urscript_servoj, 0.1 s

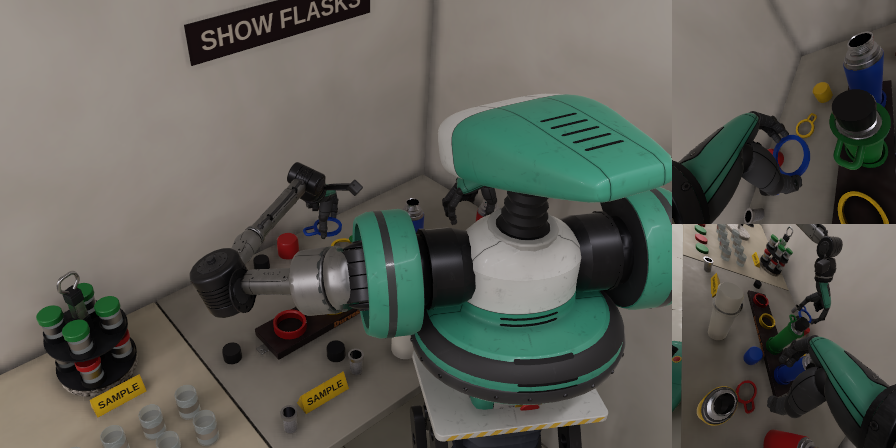R joints 84 54 -84 115 98 -56 -21, 406 -61 250, 1 1 -100, 21 98 1, 55, tips 15 12 125, 24 82 126, 7 82 125, -10 40 66, -21 39 59. L joints 47 60 -50 104 58 -59 21, 526 249 184, 1 0 -100, -95 30 -1, 61, tips 15 -8 125, 24 -84 125, 6 -83 125, -10 -43 56, -22 -42 51. Torso joints 384. Base. Camera -726 345 1116, 80 -7 -60, -12 -99 -3
servoj([1.4613, 0.9389, -1.4711, 2.0020, 1.7116, -0.9755, -0.3683]) # right
rq_move(108) # right
set_thumb([0.015, 0.012, 0.125]) # right
set_index([0.024, 0.082, 0.126]) # right
set_middle([0.007, 0.082, 0.125]) # right
set_ring([-0.010, 0.040, 0.066]) # right
set_little([-0.021, 0.039, 0.059]) # right
servoj([0.8276, 1.0548, -0.8781, 1.8202, 1.0079, -1.0333, 0.3680]) # left
rq_move(94) # left
set_thumb([0.015, -0.008, 0.125]) # left
set_index([0.024, -0.084, 0.125]) # left
set_middle([0.006, -0.083, 0.125]) # left
set_ring([-0.010, -0.043, 0.056]) # left
set_little([-0.022, -0.042, 0.051]) # left
set_torso([0.384])
set_base([0.000, 0.000, 0.0000])

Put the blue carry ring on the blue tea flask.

servoj([1.4333, 1.1035, -1.4926, 2.1789, 1.6408, -0.9280, -0.2736]) # right
rq_move(107) # right
set_thumb([0.015, 0.011, 0.125]) # right
set_middle([0.007, 0.083, 0.125]) # right
set_little([-0.021, 0.039, 0.060]) # right
servoj([0.9440, 0.9814, -0.8946, 1.8448, 1.0075, -1.1710, 0.4335]) # left
rq_move(133) # left
set_thumb([0.016, -0.021, 0.123]) # left
set_index([0.023, -0.078, 0.125]) # left
set_middle([0.006, -0.077, 0.124]) # left
set_torso([0.385])
set_base([0.000, 0.000, 0.0001])
